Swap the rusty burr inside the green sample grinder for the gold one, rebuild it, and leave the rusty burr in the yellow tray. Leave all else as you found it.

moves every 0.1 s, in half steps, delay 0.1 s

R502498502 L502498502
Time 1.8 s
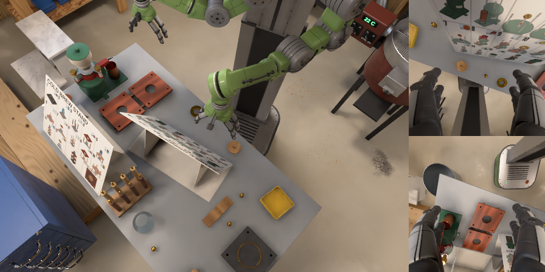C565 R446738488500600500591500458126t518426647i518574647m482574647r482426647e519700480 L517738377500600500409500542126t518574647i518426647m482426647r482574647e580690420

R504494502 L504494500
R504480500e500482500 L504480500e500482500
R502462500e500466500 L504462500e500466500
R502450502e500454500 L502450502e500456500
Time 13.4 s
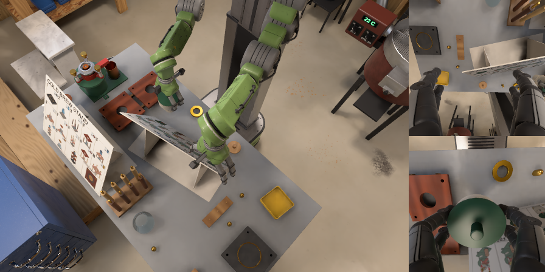C565 R470769422500600501570501429075t519453647i518545646m482545646r482452647e492710495 L511719334500600500430500572126t518574647i518426647m482426647r482574647e546675400

R500540502
R498522502
R498510504
R500502502
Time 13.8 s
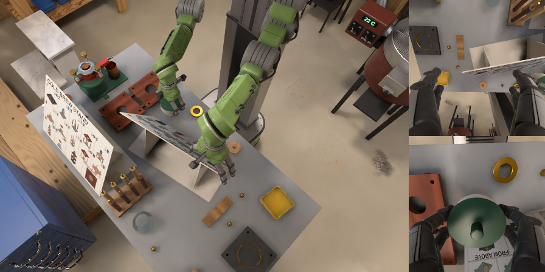C565 R470776422500600500570500429075t519453647i518545646m482545646r482452647e493712495 L511719334500600500430500572126t518574647i518426647m482426647r482574647e546675400

Ri501466494m501466494r501538493
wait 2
Ri501466493m501466493r501537493
Ri501466493m501466493r501537493
R498500504i501466493m501466493r501537493
Ri501466493m501466493r501538493
Ri501466493m501466493r501538493
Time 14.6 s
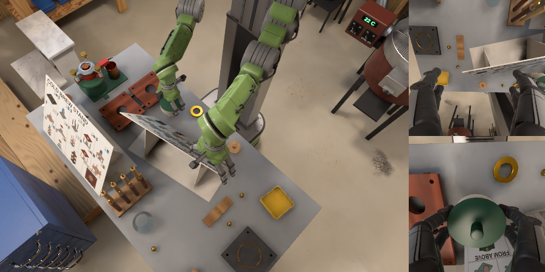C565 R470777422500600500570500429075t519453647i518545646m482545646r482452647e493712496 L511719334500600500430500572126t518574647i518426647m482426647r482574647e546675400

Ri501466493m501466493r501537493
Ri501466493m501466493r501537493
Rt499509500i501482499m501482499r501519499
Rt500501500i500500501m500500501r500500501
Rt500499500i500501500m500501500r500499500
Rt500498500i500501500m500501500r500499500
Rt500498500i500501500m500501500r500499500
Rt500498500i500502500m500502500r500498500
Rt500492500i500511500m500510500r500492500
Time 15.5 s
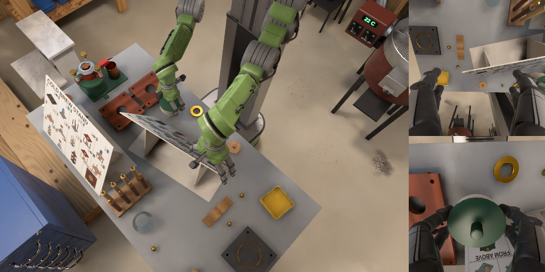C565 R470777422500600500570500429082t519450647i518548647m482548647r482449647e493712496 L511719334500600500430500572126t518574647i518426647m482426647r482574647e546675400

Rr500491500
Rt500495500i500508500m500507500r500494500
Rr500499500
hold
R502484502
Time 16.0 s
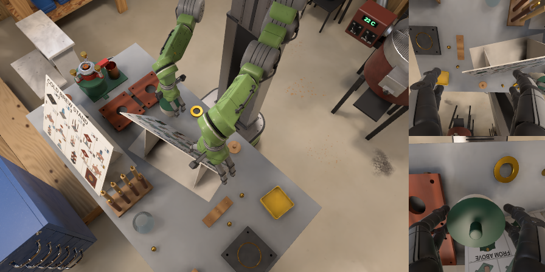C565 R470777422500600500570500429098t519443647i518557647m482557647r482442647e493712496 L511719334500600500430500572126t518574647i518426647m482426647r482574647e546675400

R502460502
R498432502
R494410503t499502500r500499500
R473408511502520500500t499507500i500495500m500495500r500505500
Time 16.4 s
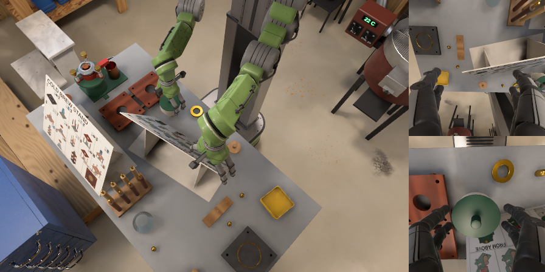C565 R470769422500600500570500429098t519443647i518557647m482557647r482442647e493710496 L511719334500600500430500572126t518574647i518426647m482426647r482574647e546675400

R445424523502552500500t500513500i500490500m500489500r500511500
R420446532502576500500t500510500i500489500m500489500
R404466538502588500500t500506500i500489500m500489500r500511500
R397476542500592500500t500503500i500489500m500489500r500511500e477492488
